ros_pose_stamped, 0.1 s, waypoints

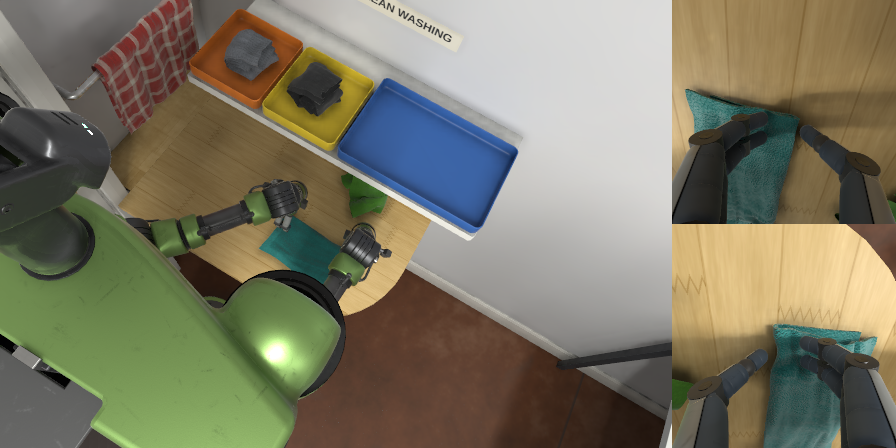R 452 -228 29, -7 0 -100, -98 -17 7, 35, tips 0 -27 146, 12 25 147, -12 25 147. L 459 -17 30, -7 0 -100, 100 3 -7, 35, tips 0 26 146, 12 -26 147, -12 -26 147. Base. Camera 15 -260 1284, 37 9 -93, 50 -86 11
right_pose: {position: {x: 0.4523, y: -0.2284, z: 0.0294}, orientation: {x: 0.764, y: -0.645, z: -0.025, w: 0.022}}
right_gripper: {position: 0.0350}
right_thumb: {thumb_x: 0.0000, thumb_y: -0.0268, thumb_z: 0.1458}
right_index: {index_x: 0.0115, index_y: 0.0254, index_z: 0.1467}
right_middle: {middle_x: -0.0115, middle_y: 0.0252, middle_z: 0.1466}
left_pose: {position: {x: 0.4587, y: -0.0171, z: 0.0297}, orientation: {x: -0.696, y: -0.717, z: 0.022, w: 0.026}}
left_gripper: {position: 0.0351}
left_thumb: {thumb_x: 0.0000, thumb_y: 0.0265, thumb_z: 0.1457}
left_index: {index_x: 0.0115, index_y: -0.0256, index_z: 0.1468}
left_middle: {middle_x: -0.0115, middle_y: -0.0257, middle_z: 0.1467}
base: {forward: 0.0000, left: 0.0000, turn_left: 0.000}

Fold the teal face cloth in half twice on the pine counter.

right_pose: {position: {x: 0.4616, y: -0.2288, z: 0.0295}, orientation: {x: 0.764, y: -0.645, z: -0.005, w: 0.009}}
right_gripper: {position: 0.0431}
right_thumb: {thumb_x: 0.0000, thumb_y: -0.0303, thumb_z: 0.1459}
right_index: {index_x: 0.0115, index_y: 0.0298, index_z: 0.1468}
right_middle: {middle_x: -0.0115, middle_y: 0.0302, middle_z: 0.1466}
left_pose: {position: {x: 0.4683, y: -0.0175, z: 0.0298}, orientation: {x: -0.697, y: -0.717, z: 0.003, w: 0.006}}
left_gripper: {position: 0.0426}
left_thumb: {thumb_x: 0.0000, thumb_y: 0.0309, thumb_z: 0.1457}
left_index: {index_x: 0.0115, index_y: -0.0300, index_z: 0.1469}
left_middle: {middle_x: -0.0115, middle_y: -0.0290, middle_z: 0.1467}
base: {forward: -0.0003, left: 0.0001, turn_left: 0.000}
